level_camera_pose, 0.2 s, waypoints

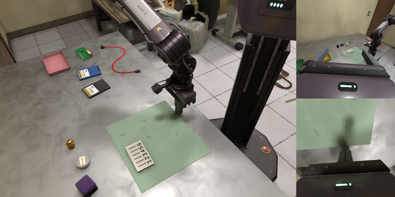R 80 612 547, 0 100 1, -50 0 87, 1. L 322 300 225, -97 18 14, 13 -2 99, 110. Camera 624, -4 71 71, 100 5 0
R520653387500600501450500587001 L581575306403518514513498599110

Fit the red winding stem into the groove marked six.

R520652387500600500451500587005
